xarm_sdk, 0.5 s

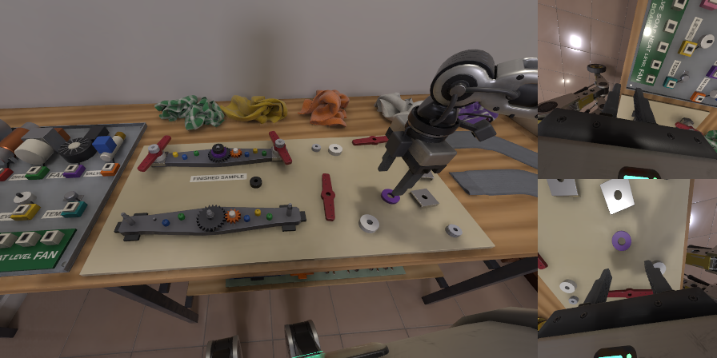R 358 -323 935, 0 1 -100, -100 8 0, 58. L 301 429 1014, 0 0 -100, 100 -10 0, 24. Base. Head -10 49. Camera 116 -13 1269, 64 -11 -76, -17 -99 0
right.set_servo_cartesian([357.7, -322.9, 934.7, -179.9, 0.4, -94.7])
right.set_gripper_position(449)
left.set_servo_cartesian([300.6, 429.4, 1014.1, -180.0, 0.0, 84.3])
left.set_gripper_position(186)
base.move(0.0, 0.0, 0.0)
head.move(-9.7, 49.4)

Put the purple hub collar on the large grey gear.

right.set_servo_cartesian([358.5, -359.2, 904.0, -179.9, 0.1, -94.7])
left.set_servo_cartesian([300.6, 429.5, 1014.0, -179.9, 0.0, 84.3])
head.move(-9.6, 49.4)
